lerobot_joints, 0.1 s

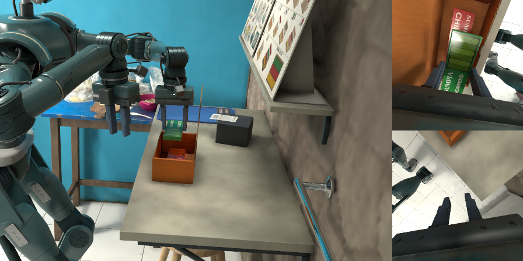R joints 71 79 -49 133 -82 106 -2, 323 -313 184, 11 -2 -99, 82 -56 10, 30. L joints 88 0 -83 75 -97 95 -21, 467 -78 114, 4 -1 -100, -99 10 -4, 51. Torso joints 385. Base. Camera 413 -1416 603, 8 93 -35, 100 -6 7
{"right_j1.pos": 71.4, "right_j2.pos": 78.8, "right_j3.pos": -48.7, "right_j4.pos": 133.3, "right_j5.pos": -82.3, "right_j6.pos": 106.4, "right_j7.pos": -2.3, "right_grip.pos": 27, "left_j1.pos": 87.6, "left_j2.pos": -0.5, "left_j3.pos": -82.6, "left_j4.pos": 74.7, "left_j5.pos": -96.6, "left_j6.pos": 95.4, "left_j7.pos": -21.3, "left_grip.pos": 46, "t1.pos": 384.7, "forward.pos": 0.0, "left.pos": 0.0, "turn_left.pos": 0.0}

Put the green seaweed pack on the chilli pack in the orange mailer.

{"right_j1.pos": 71.4, "right_j2.pos": 78.7, "right_j3.pos": -48.7, "right_j4.pos": 133.3, "right_j5.pos": -82.2, "right_j6.pos": 106.4, "right_j7.pos": -2.2, "right_grip.pos": 27, "left_j1.pos": 87.5, "left_j2.pos": -6.5, "left_j3.pos": -83.3, "left_j4.pos": 67.9, "left_j5.pos": -97.3, "left_j6.pos": 94.1, "left_j7.pos": -21.9, "left_grip.pos": 44, "t1.pos": 384.7, "forward.pos": -0.2, "left.pos": 0.1, "turn_left.pos": 0.0}
